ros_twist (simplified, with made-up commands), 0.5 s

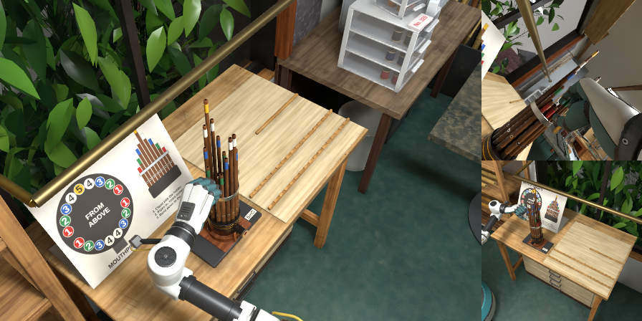R 444 -580 265, -19 -80 -56, 21 -59 78, 13, tips 15 27 124, 16 67 126, 6 43 74, -10 40 66, -21 39 60. Base. Camera 139 -11 1136, 24 -60 -76, -93 -37 0

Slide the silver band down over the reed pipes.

twist: {linear: {x: -0.003, y: -0.030, z: -0.021}, angular: {x: 0.00, y: 0.00, z: 0.00}}
gripper: {position: 0.013}
thumb: {thumb_x: 0.000, thumb_y: 0.000, thumb_z: 0.000}
index: {index_x: 0.000, index_y: 0.000, index_z: 0.000}
middle: {middle_x: 0.000, middle_y: 0.000, middle_z: 0.000}
ring: {ring_x: 0.000, ring_y: 0.000, ring_z: 0.000}
little: {little_x: 0.000, little_y: 0.000, little_z: 0.000}
cmd_vel: {linear: {x: 0.000, y: 0.000}, angular: {z: 0.000}}
